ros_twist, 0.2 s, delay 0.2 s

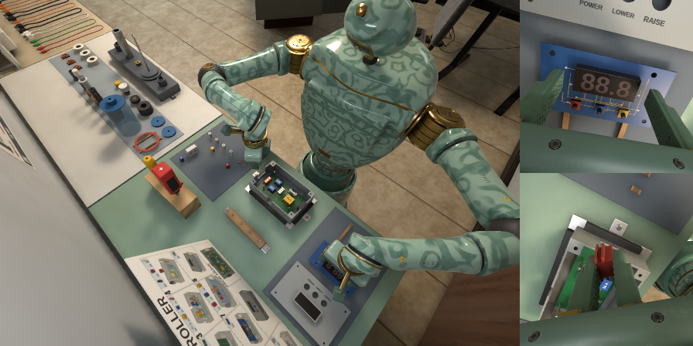R 452 -101 977, -1 -1 -100, -77 -63 2, 15. L 514 284 905, 0 1 -100, 0 -100 -1, 86. Base. Camera 739 198 1616, -36 -35 -86, -70 72 0

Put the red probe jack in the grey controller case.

right_twist: {linear: {x: 0.060, y: 0.179, z: -0.044}, angular: {x: 0.00, y: 0.01, z: -1.16}}
right_gripper: {position: 0.000}
left_twist: {linear: {x: 0.000, y: 0.000, z: 0.000}, angular: {x: 0.00, y: 0.00, z: 0.00}}
left_gripper: {position: 0.086}
cmd_vel: {linear: {x: 0.000, y: 0.000}, angular: {z: 0.00}}
